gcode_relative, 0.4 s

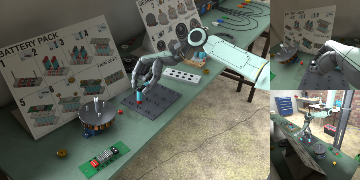R 241 492 71, -54 34 -77, 53 85 0, 15, tips 20 32 149, 21 80 150, 8 52 89, -13 49 79. Base. Camera -537 393 642, 79 12 -60, 14 -99 -1

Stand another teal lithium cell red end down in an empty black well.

G91 G1 X0.1 Y0.0 Z3.0 A0.0 B0.0 C0.2 S14.2
